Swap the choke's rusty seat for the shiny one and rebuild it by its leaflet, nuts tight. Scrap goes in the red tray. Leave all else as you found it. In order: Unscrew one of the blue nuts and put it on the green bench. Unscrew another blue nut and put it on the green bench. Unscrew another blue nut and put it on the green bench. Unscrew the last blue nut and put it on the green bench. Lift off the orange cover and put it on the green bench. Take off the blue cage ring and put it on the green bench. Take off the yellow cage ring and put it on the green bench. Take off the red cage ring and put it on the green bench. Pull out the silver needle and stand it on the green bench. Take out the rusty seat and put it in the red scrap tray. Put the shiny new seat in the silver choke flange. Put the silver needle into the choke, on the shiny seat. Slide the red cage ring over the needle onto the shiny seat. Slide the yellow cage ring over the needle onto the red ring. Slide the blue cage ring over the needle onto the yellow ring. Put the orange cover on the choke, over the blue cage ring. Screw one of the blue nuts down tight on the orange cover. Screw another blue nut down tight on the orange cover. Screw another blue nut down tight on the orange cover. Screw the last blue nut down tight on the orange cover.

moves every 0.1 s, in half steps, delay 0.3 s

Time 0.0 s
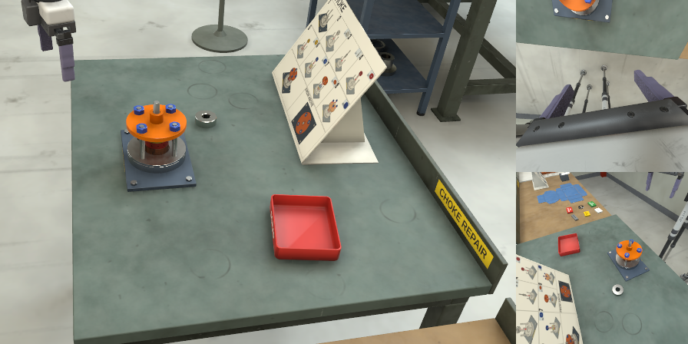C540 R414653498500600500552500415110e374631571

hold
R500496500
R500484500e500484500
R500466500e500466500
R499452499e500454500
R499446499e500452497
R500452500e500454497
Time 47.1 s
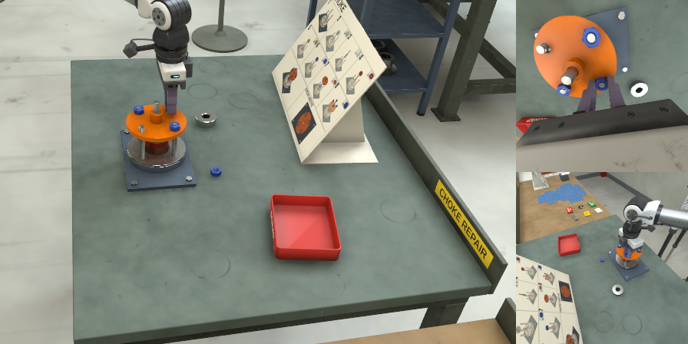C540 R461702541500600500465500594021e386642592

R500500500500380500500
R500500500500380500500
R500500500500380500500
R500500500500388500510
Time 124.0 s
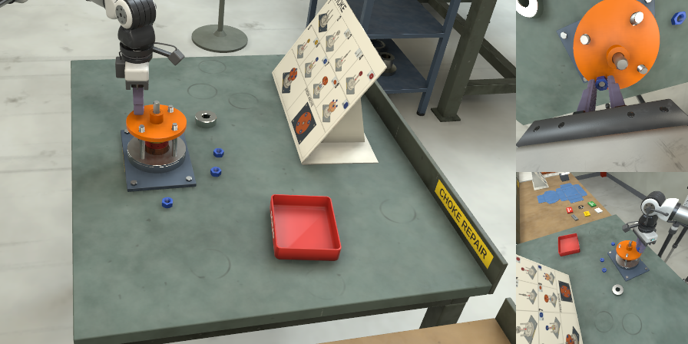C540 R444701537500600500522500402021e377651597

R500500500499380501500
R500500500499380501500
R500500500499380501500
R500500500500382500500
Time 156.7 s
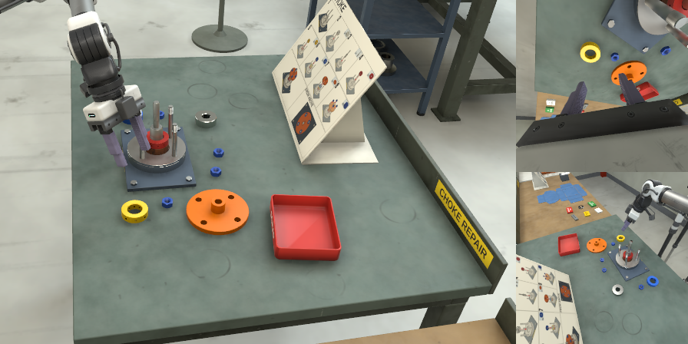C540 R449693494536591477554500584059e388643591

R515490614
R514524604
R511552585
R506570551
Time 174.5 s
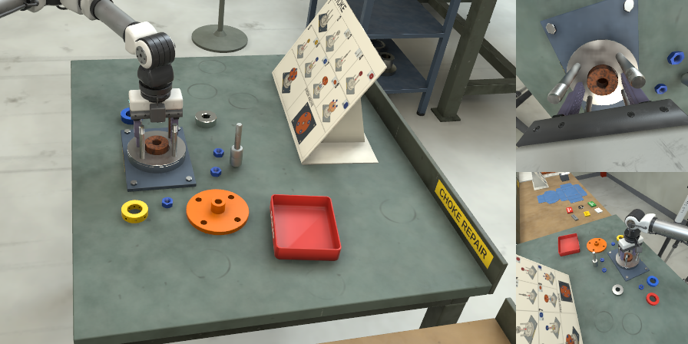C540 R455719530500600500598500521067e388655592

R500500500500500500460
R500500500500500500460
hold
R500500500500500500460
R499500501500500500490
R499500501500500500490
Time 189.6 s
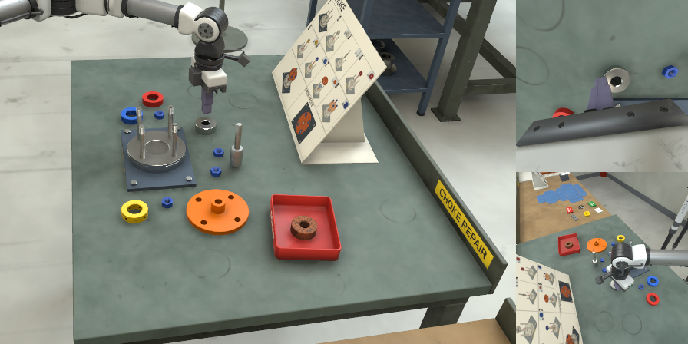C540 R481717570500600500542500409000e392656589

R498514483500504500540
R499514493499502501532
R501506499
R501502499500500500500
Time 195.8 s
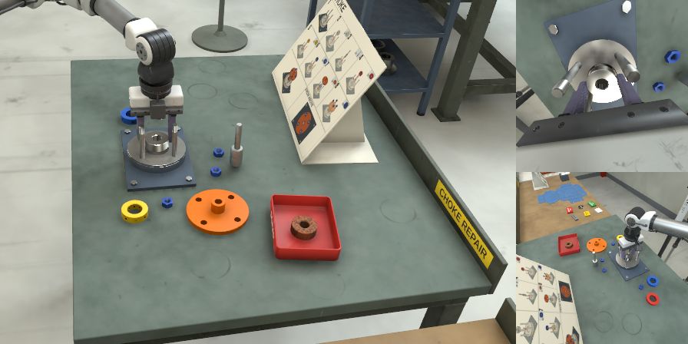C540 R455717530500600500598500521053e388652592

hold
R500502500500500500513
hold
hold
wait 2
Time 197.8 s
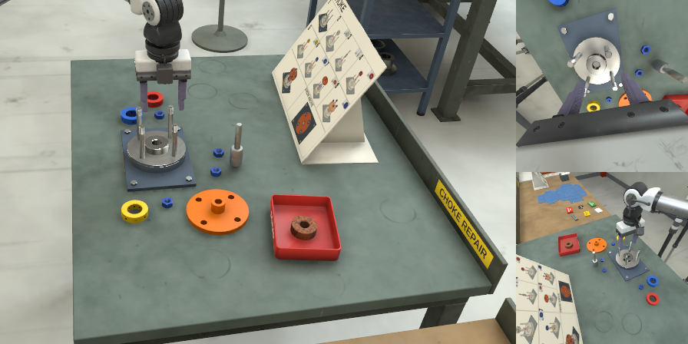C540 R464693530500600500598500521066e393641587

R609504495
R596508496
R578512496
R552514498
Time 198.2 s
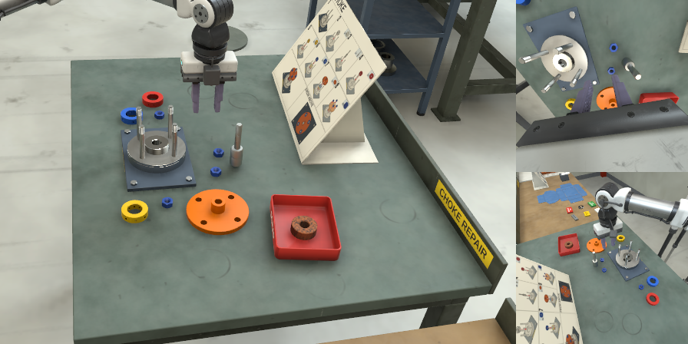C540 R485693529499600500598501521035e405641577

R531516501
R515512502
hold
hold
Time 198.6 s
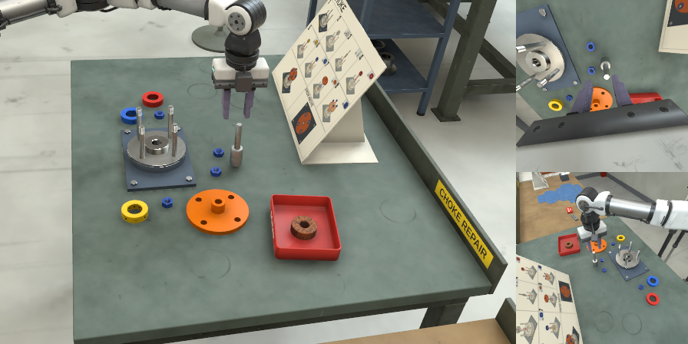C540 R499695528500600500598500521035e416643565

hold
hold
R501518499
R503538500
R501548499
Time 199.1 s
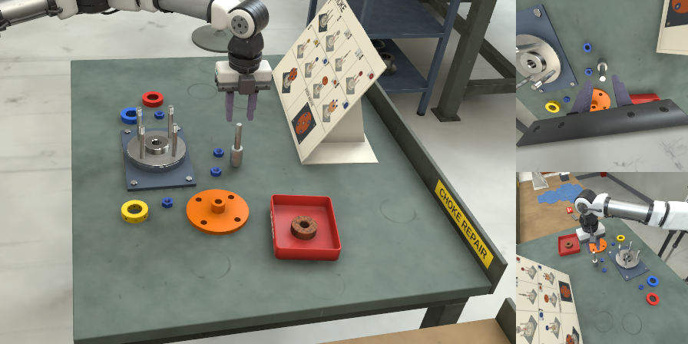C540 R500696528500600500598500521035e417644564

R500544500
R500534500
R500524500
R500514500
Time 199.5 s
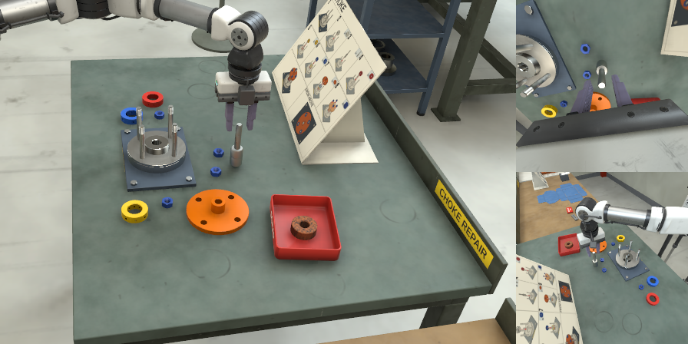C540 R500703528500600500598500521035e417647564

hold
R500500500
R500498500500500500464
hold
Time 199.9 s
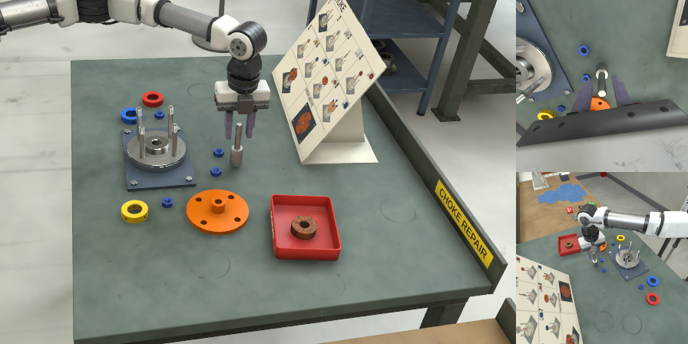C540 R500708528500600500598500521035e417650565

R500500500
hold
hold
hold
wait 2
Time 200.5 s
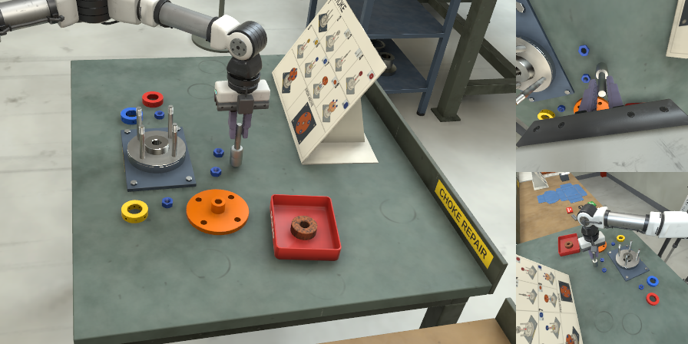C540 R500708528500600500598500521014e417650565

R500478500
R499450499
R494416500
R486396499
R474388502
R462390503
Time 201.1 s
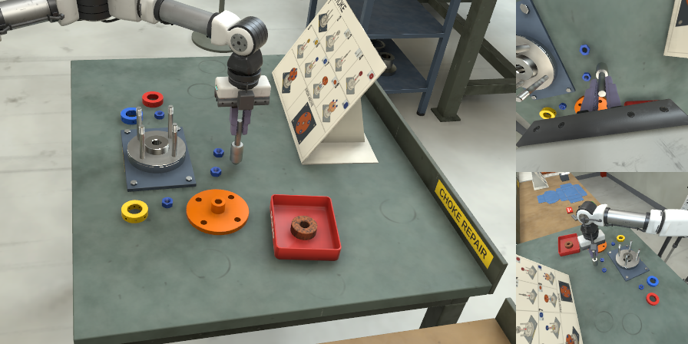C540 R500701528500600500598500521014e417645564

R442402505
R425414504
R409434505
R398452504
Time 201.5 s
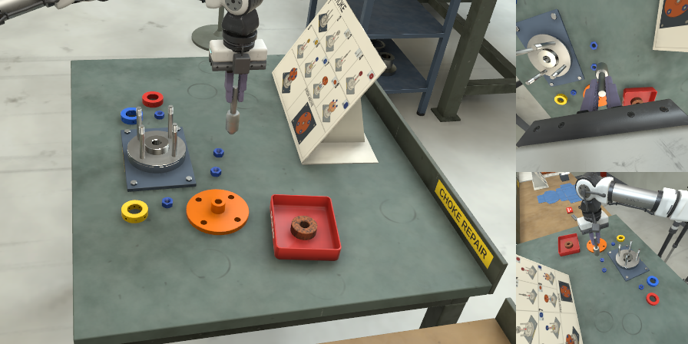C540 R495681528500600500598500521014e414636566

R391472505e431490558
R392488507
R406506505
R428516504
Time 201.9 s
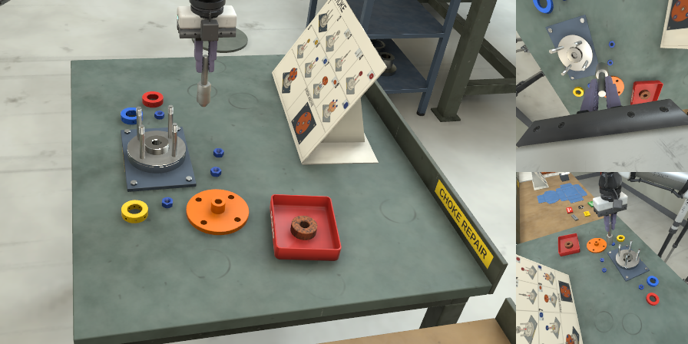C540 R474666529501600500598499521014e398628579

R455524501
R477524502
R493516501
hold
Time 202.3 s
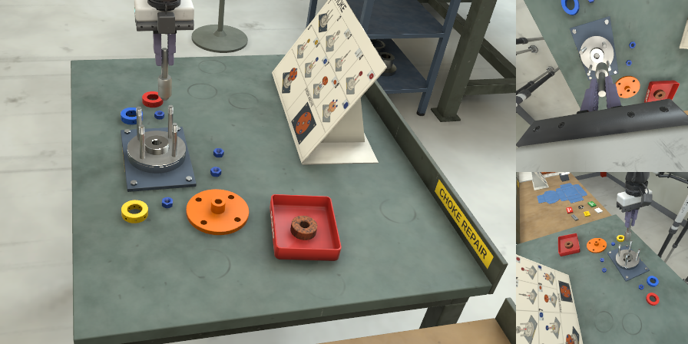C540 R458667530501600500598499521014e389628586

R499500499
hold
R500498500
hold
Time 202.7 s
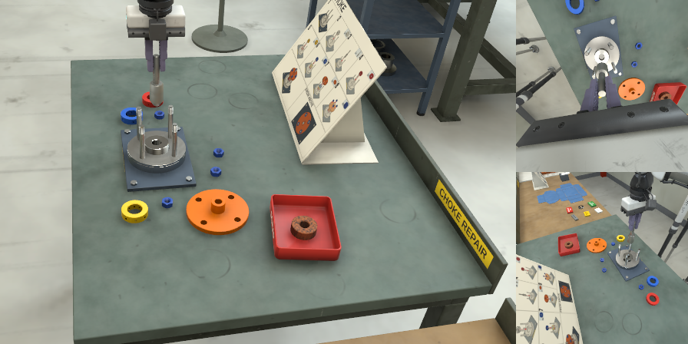C540 R455671530500600500598500521014e387630588

hold
hold
R500522500
R500548500
R500566500
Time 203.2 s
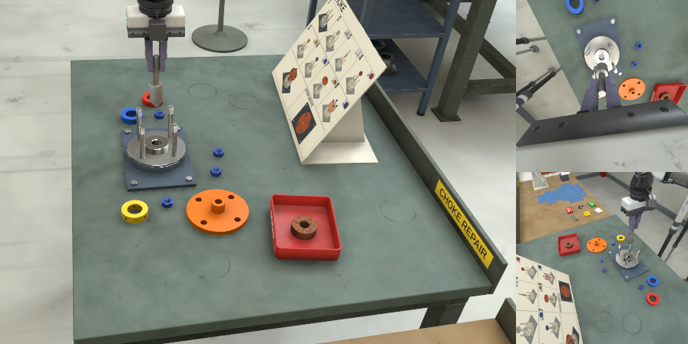C540 R455671530500600500598500521014e387630588

R500570500
R499572501
R499570499
R499558499
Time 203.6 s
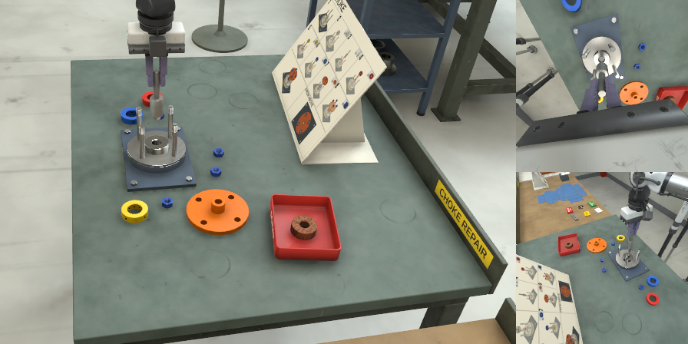C540 R455684530500600500598500521014e387636590

R500542500
R500528500
R499518501
R500510500
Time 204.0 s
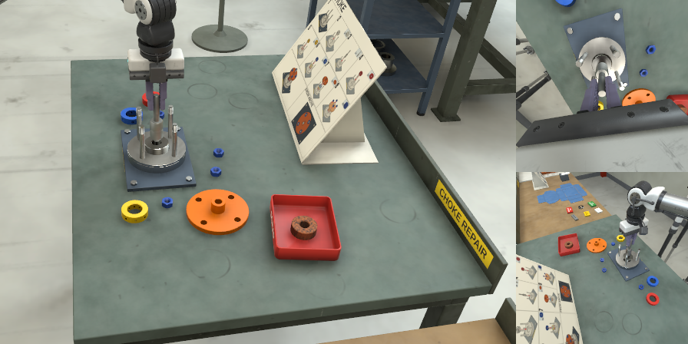C540 R455696530500600500598500521014e387642591

R500502500
hold
hold
R500498500
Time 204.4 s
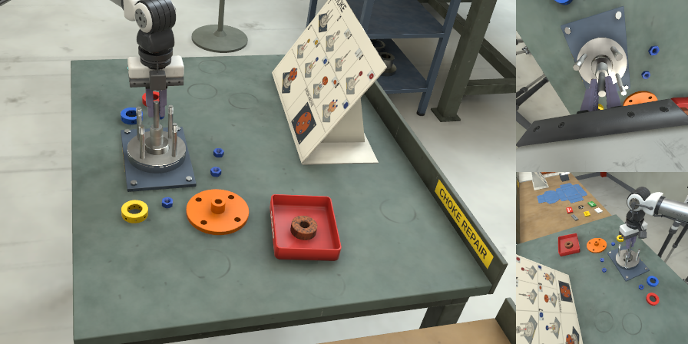C540 R455699530500600500598500521014e387644591

hold
hold
hold
R500500500500500500522
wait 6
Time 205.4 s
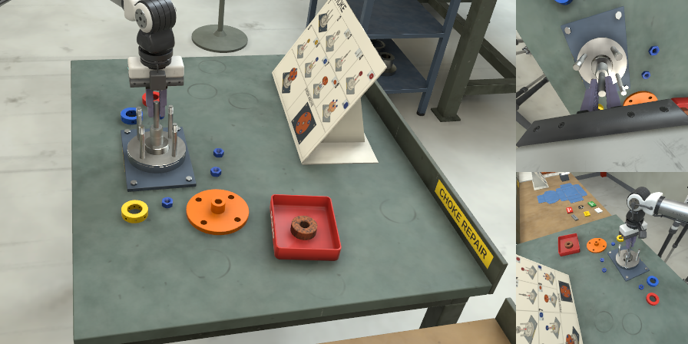C540 R455699530500600500598500521020e387643591

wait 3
R498486510497494500500
R496472525494488500532
R488474558489480497500
R481486586485472495500
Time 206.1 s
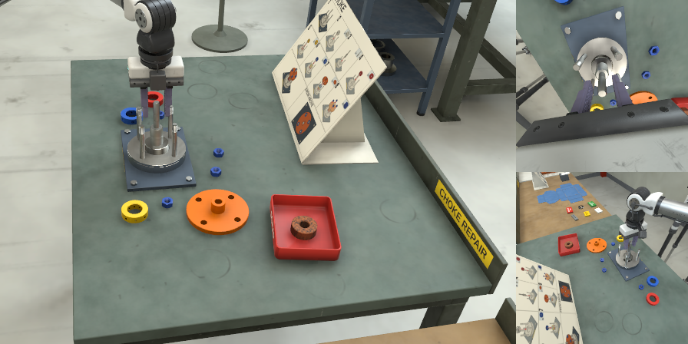C540 R455699530500600500598500521036e387643591

R479496604482466492500
R479500607482466492500
R477506608483466491500
R479510607483464491500
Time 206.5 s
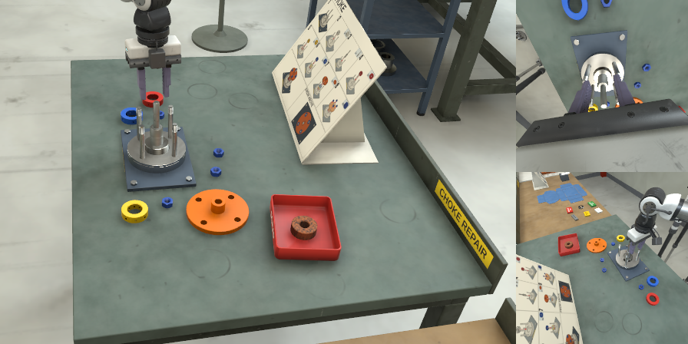C540 R451694547505599490591500541055e371646599

R481518607484462488500
R483526605485462487500
R483540597486464485500
R487552586486466485500
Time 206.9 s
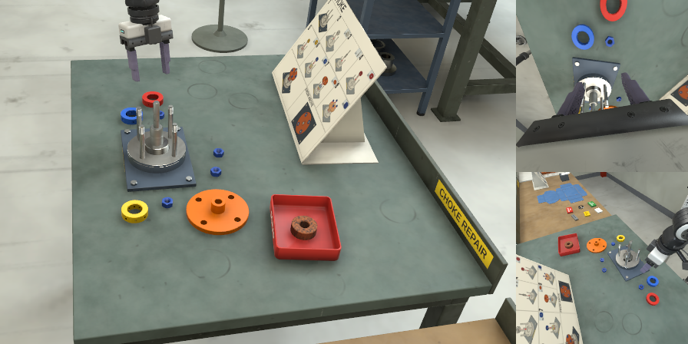C540 R448696567514597481580500560068e355651603

R490560563489472488500
R494560541495478491500
R498548518497486494500
R500534506499492496500
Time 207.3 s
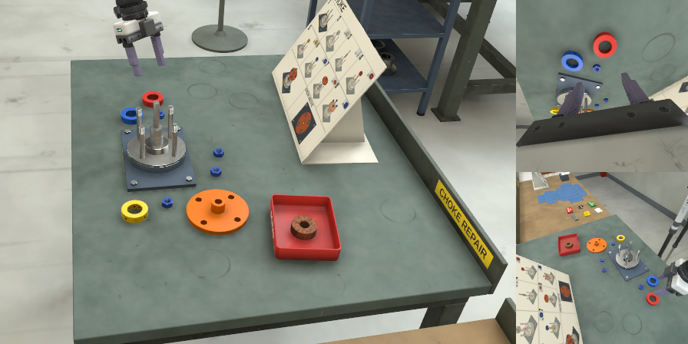C540 R444706588531592476560501580068e336665603

R501518501
hold
R500500500
hold
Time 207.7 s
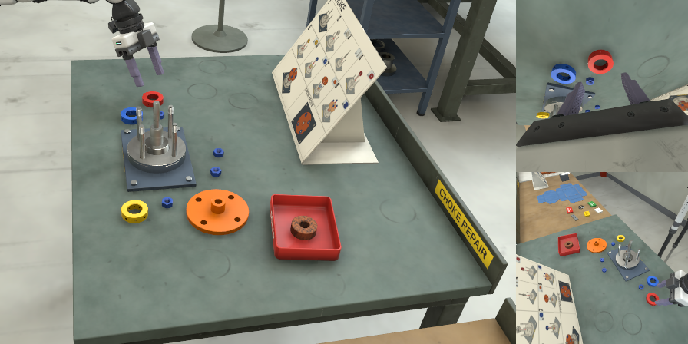C540 R444714590535591477554500584068e333670602

hold
R500520500
R500542500
R500554500e499536493
R499552501
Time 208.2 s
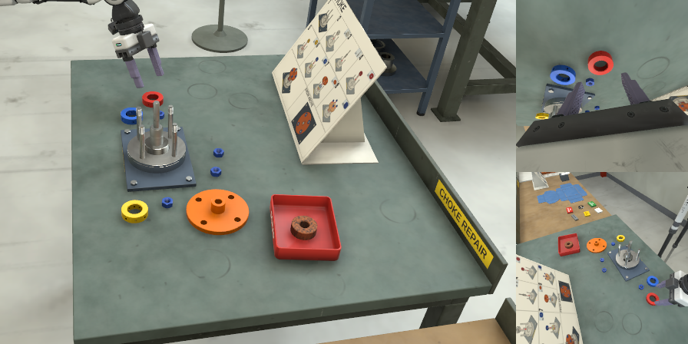C540 R444715590536591477554500584068e333670602

R500542500
R500530500
R500516500
hold
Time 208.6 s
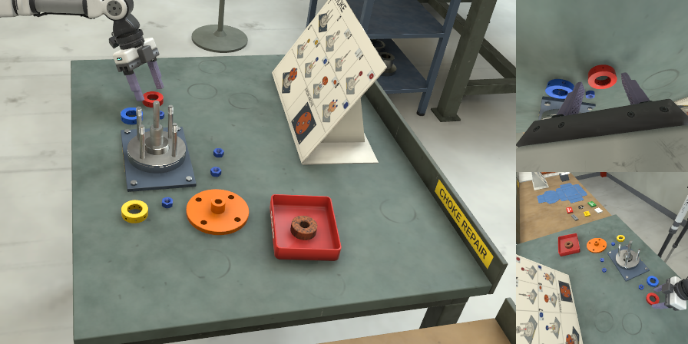C540 R444725590535591477554500584068e333676601

hold
R500498500500498500460
R500500500500498500460
R500500500500500500460
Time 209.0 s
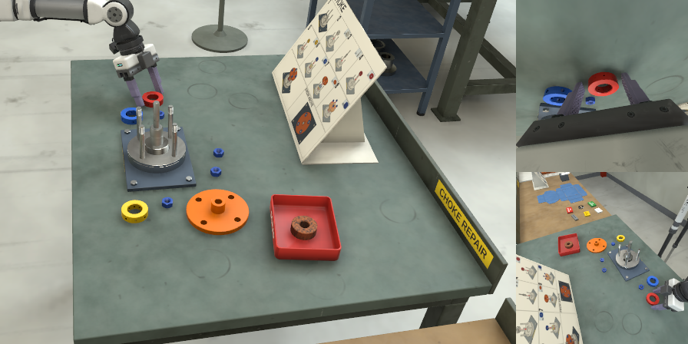C540 R444728590536591477554500584068e332678601

hold
R500500500500500500460
R500500500500500500490
R500500500500500500490
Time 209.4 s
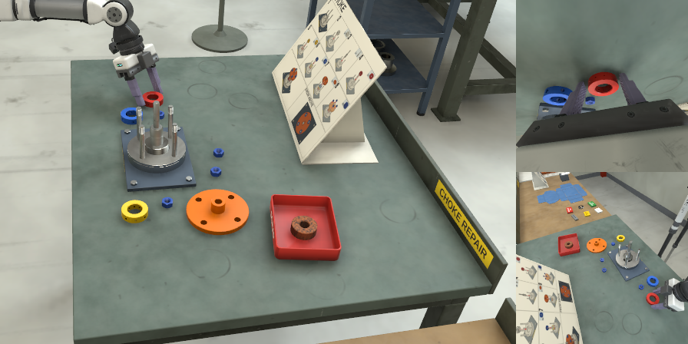C540 R444728590536591477554500584052e332678601

R500500500500500500490
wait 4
R501476499
R500450497
R500418492
R502398485
R505390473
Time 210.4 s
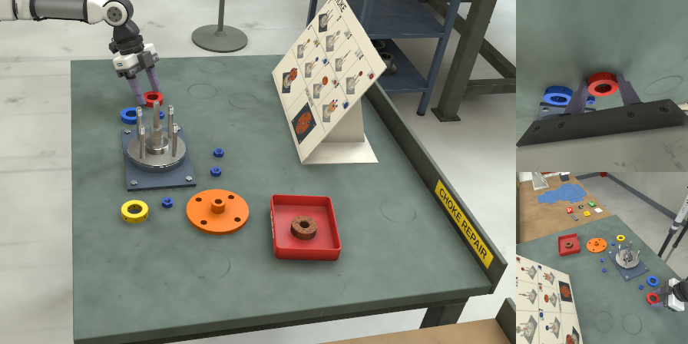C540 R444725590536591477554500584052e332676601

R507394458
R511404441
R513416426
R515432410
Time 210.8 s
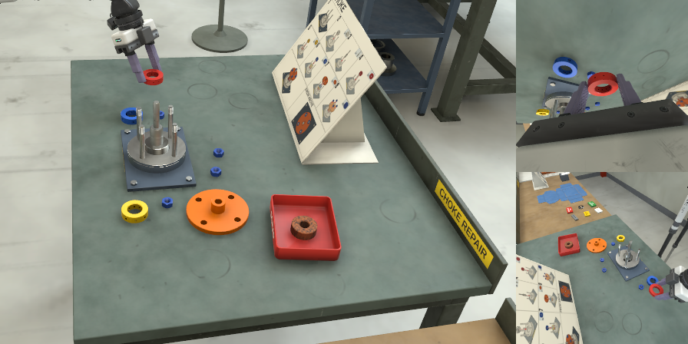C540 R445707587536591478554500584052e334667603

R517446400
R519462393
R519476390
R517488389
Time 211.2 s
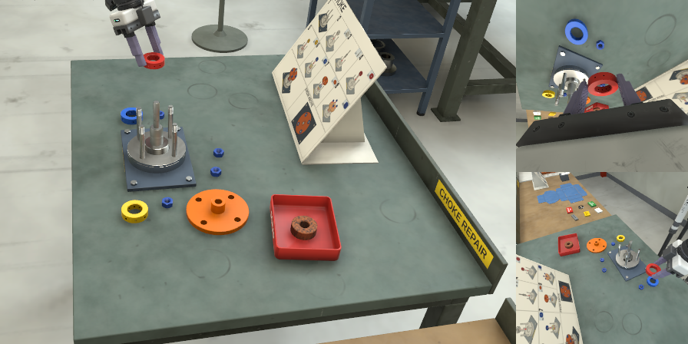C540 R447689572535591478554500584052e340656604

R516494393
R515502407
R513508426
R508512449
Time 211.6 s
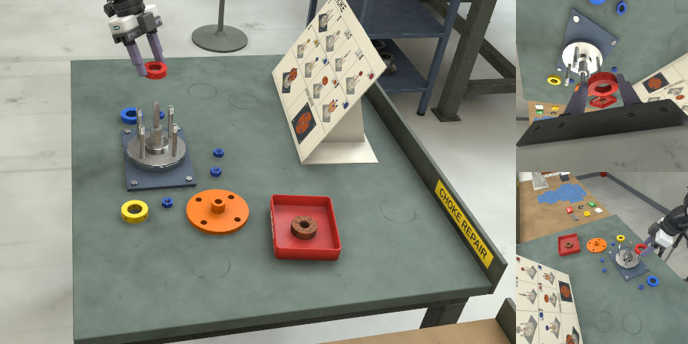C540 R451684549535591478554500584052e351649603

R503512470
R500508489
hold
hold
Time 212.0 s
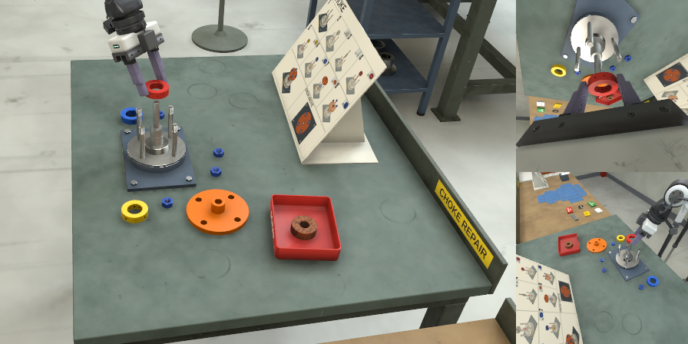C540 R453686532536591478554500584052e363646601

hold
hold
R500518500e500522503
R500540500e500530503
R500556500e496530504
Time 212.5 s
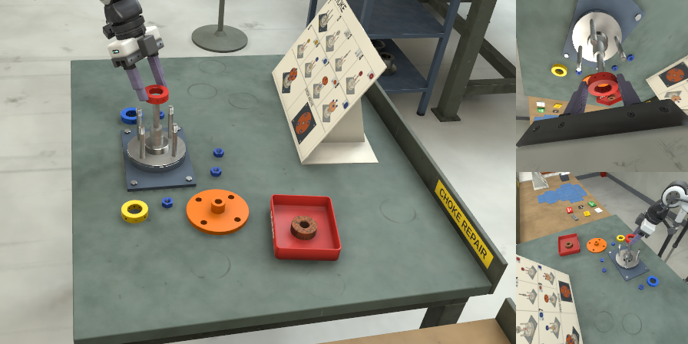C540 R453687531536591478554500584052e363646601

R500562500
R500566500
R500566500
R499562501
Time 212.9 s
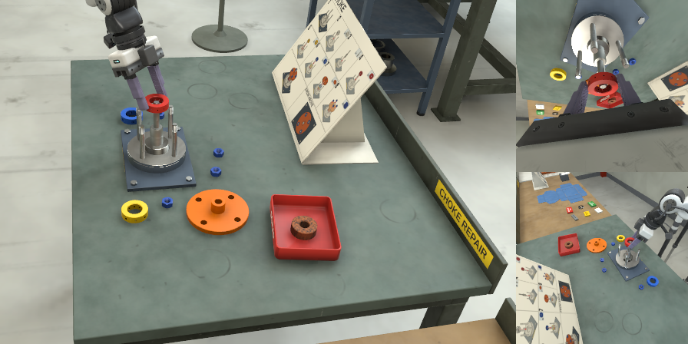C540 R453696531536591477554500584052e363653602

R497556500
R499542499
R500530500
R500522500
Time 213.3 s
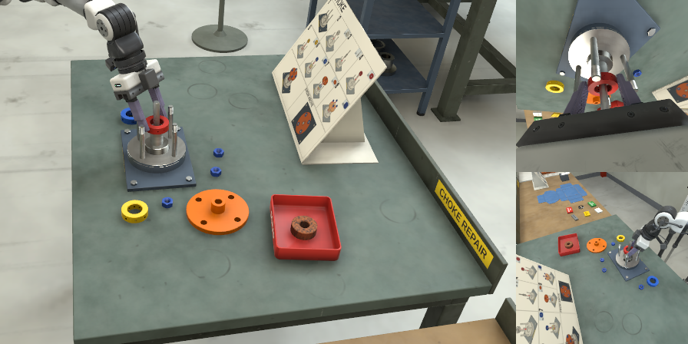C540 R453709531536591478554500584052e362659602

R500516500
R500508500
R500502500
hold
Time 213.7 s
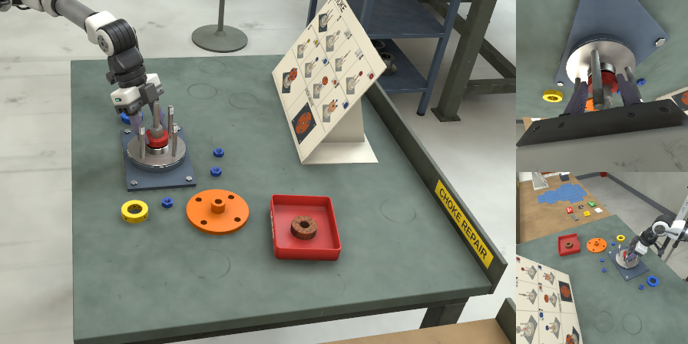C540 R453715531536591478554500584052e362662602

hold
R500500500
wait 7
R500500500500500500510
R500500500500500500507
hold
hold
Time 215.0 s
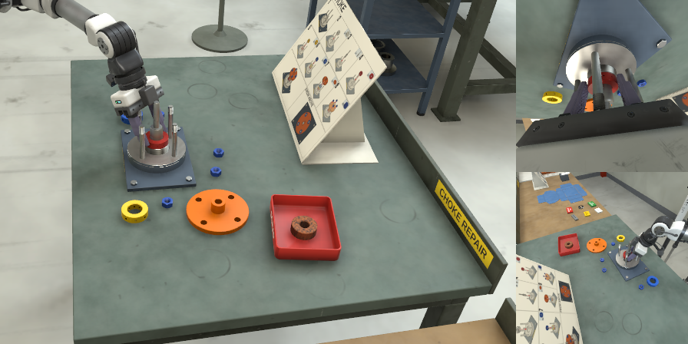C540 R453716531536591478554500584052e362662602

hold
hold
hold
hold
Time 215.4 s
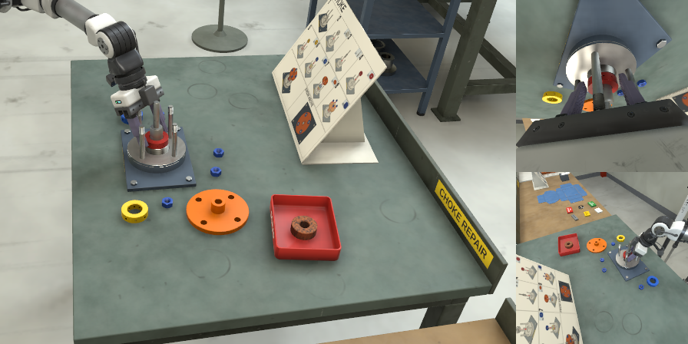C540 R453716531536591478554500584059e362662602

R500478500
R500456500
R500434500
R500422500
R500414500
R499414493499500501509
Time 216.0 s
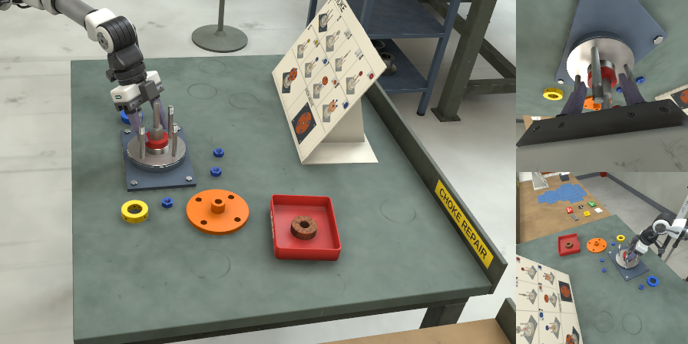C540 R454712531536591478554500584059e362660602

R497414470
R495422442
R491450413
R487480395
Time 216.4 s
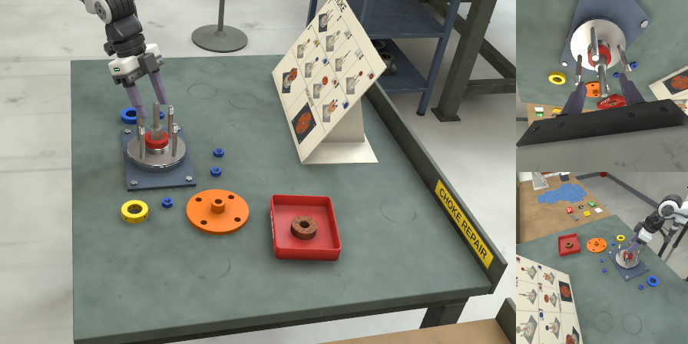C540 R453692530535591477554500584061e364648601

R488506389
R489522391
R489542396
R490560406
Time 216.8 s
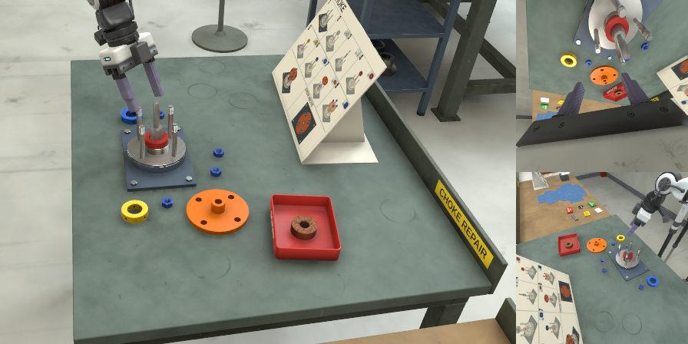C540 R451683511535591477554500584068e378639595

R490580425
R492590444
R494586467
R498574483
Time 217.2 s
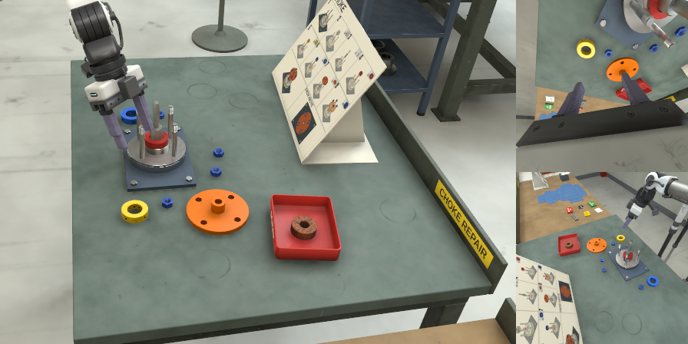C540 R449691492535591478554500584068e391638588

R499554493
R500538497
R500520500
hold
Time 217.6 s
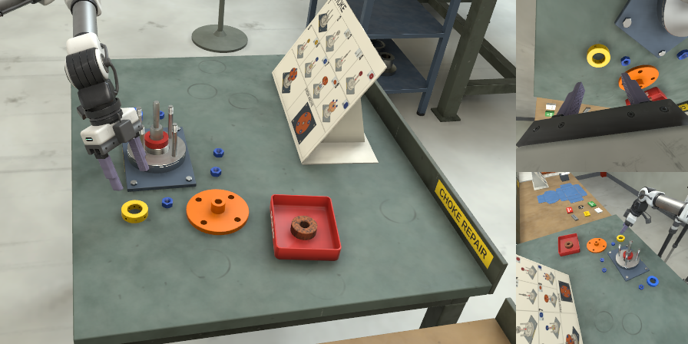C540 R448709484535591477554500584068e400645583

hold
hold
hold
R500522500
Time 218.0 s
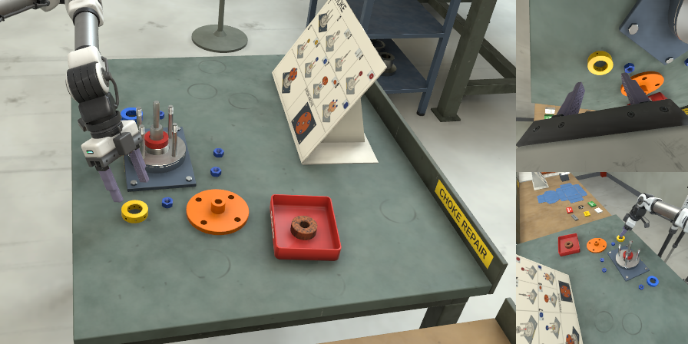C540 R448714483536591477554500584068e400648583

R500544500500502500500
R499554499
R500550500
R500540500
R499528501
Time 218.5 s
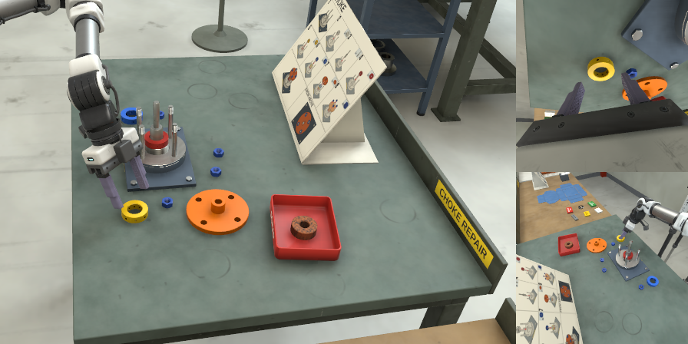C540 R448720483535591477554500584068e401651583

R497516500
hold
R500500500
R503498500500500500460
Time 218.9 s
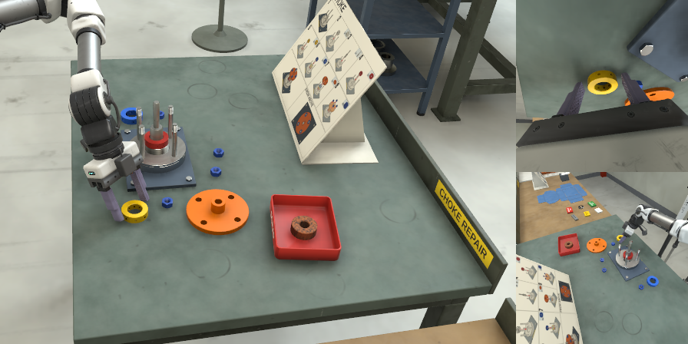C540 R448728483535591477554500584068e401657582

R501498501500500500460
R500500500500500500460
hold
hold
